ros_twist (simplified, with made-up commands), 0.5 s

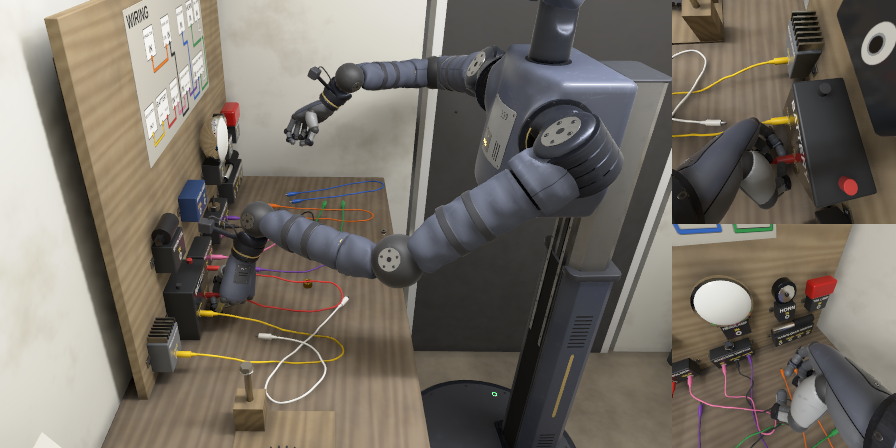R 523 -340 234, 27 47 -84, 69 -70 -17, 10, tips 18 29 107, 18 65 108, 6 43 75, -10 40 66, -21 39 60. L 698 41 42, 55 -44 -71, 9 -81 58, 0, tips 13 -36 106, 19 -56 108, 7 -45 63, -10 -43 56, -22 -42 51. Base. Camera 465 983 781, -3 -86 -51, -100 3 1

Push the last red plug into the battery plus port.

right_twist: {linear: {x: 0.000, y: 0.000, z: 0.000}, angular: {x: 0.00, y: 0.00, z: 0.00}}
right_gripper: {position: 0.011}
right_thumb: {thumb_x: 0.000, thumb_y: 0.000, thumb_z: 0.000}
right_index: {index_x: 0.000, index_y: 0.000, index_z: 0.000}
right_middle: {middle_x: 0.000, middle_y: 0.000, middle_z: 0.000}
right_ring: {ring_x: 0.000, ring_y: 0.000, ring_z: 0.000}
right_little: {little_x: 0.000, little_y: 0.000, little_z: 0.000}
left_twist: {linear: {x: -0.011, y: 0.000, z: -0.003}, angular: {x: 0.00, y: 0.00, z: 0.00}}
left_gripper: {position: 0.000}
left_thumb: {thumb_x: 0.000, thumb_y: 0.000, thumb_z: 0.000}
left_index: {index_x: 0.001, index_y: 0.002, index_z: 0.000}
left_middle: {middle_x: 0.000, middle_y: 0.000, middle_z: 0.000}
left_ring: {ring_x: 0.000, ring_y: 0.000, ring_z: 0.000}
left_little: {little_x: 0.000, little_y: 0.000, little_z: 0.000}
cmd_vel: {linear: {x: 0.000, y: 0.000}, angular: {z: 0.000}}
